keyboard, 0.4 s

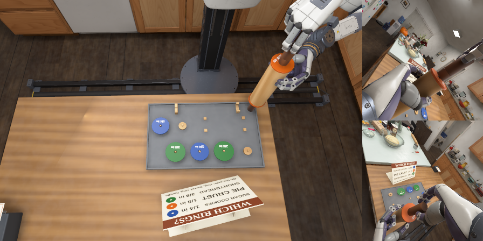R 290 459 381, 1 100 0, -77 1 -63, 22, tips 15 28 124, 24 64 125, 7 66 125, -10 42 56, -22 42 51. L 294 593 382, -98 0 -20, -20 1 98, 52, tips 15 -14 124, 24 -81 126, 7 -82 125, -10 -43 56, -22 -42 51. Base. Camera 880, 0 94 35, 100 0 0

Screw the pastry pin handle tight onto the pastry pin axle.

R> a1 s1 q9 z15 thumb -1 -10 0 index 0 9 0 middle -1 8 0 ring 1 1 5 little 0 -1 3 L> x14
